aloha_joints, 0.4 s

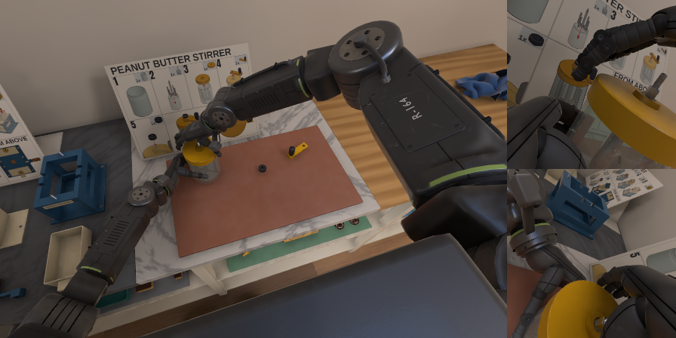R joints 89 17 -124 77 98 -20 -1, 565 7 125, 0 -1 -100, 51 86 -1, 81, tips 12 -21 98, 17 99 98, 3 100 99, -10 101 96, -23 95 80. L joints 22 18 -40 67 113 -18 -13, 568 14 63, 10 -93 -34, -99 -10 0, 81, tips 12 11 103, 17 -88 104, 3 -86 106, -10 -85 102, -24 -89 84. Torso joints 882. Base. Head -17 57. Camera 122 -19 679, 52 -16 -84, -29 -96 0
[0.376, 0.306, -0.693, 1.161, 1.979, -0.308, -0.230, 1.00, 0.012, 0.011, 0.103, 0.017, -0.088, 0.104, 0.003, -0.086, 0.106, -0.010, -0.085, 0.102, -0.024, -0.089, 0.084, 1.560, 0.290, -2.169, 1.352, 1.703, -0.346, -0.017, 1.00, 0.012, -0.021, 0.098, 0.017, 0.099, 0.098, 0.003, 0.100, 0.099, -0.010, 0.101, 0.096, -0.023, 0.095, 0.080, 0.882, 0.000, 0.000, 0.000, -0.296, 0.996]

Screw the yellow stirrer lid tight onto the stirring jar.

[0.378, 0.308, -0.697, 1.160, 1.978, -0.308, -0.222, 0.88, 0.013, -0.013, 0.107, 0.016, -0.079, 0.106, 0.003, -0.074, 0.105, -0.010, -0.078, 0.103, -0.024, -0.089, 0.084, 1.273, 0.212, -1.641, 0.887, 2.061, -1.041, -1.325, 1.00, 0.012, -0.016, 0.101, 0.017, 0.095, 0.101, 0.003, 0.095, 0.102, -0.010, 0.096, 0.099, -0.023, 0.085, 0.087, 0.882, 0.000, 0.000, 0.000, -0.296, 0.996]
